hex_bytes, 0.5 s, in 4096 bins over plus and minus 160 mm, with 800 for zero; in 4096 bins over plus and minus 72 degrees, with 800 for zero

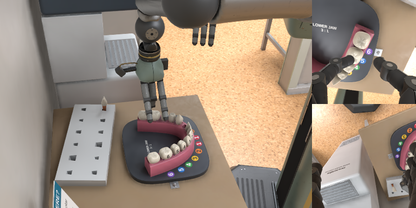R 153 520 1007, 0 100 0, -12 0 -99, 126, tips 0 -75 145, 23 74 147, 0 74 147, -23 74 147. L -12 675 854, -1 100 -1, -28 0 96, 28, tips 0 24 144, 23 -102 130, 0 -22 146, -23 -98 133. Camera 790, 1 63 78, 100 -2 0

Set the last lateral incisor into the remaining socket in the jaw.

8047FE7FF800800800000800800800800800800800800800800800800BE0B648587F57F1239C608008008008007F37F38008008008007E87EC
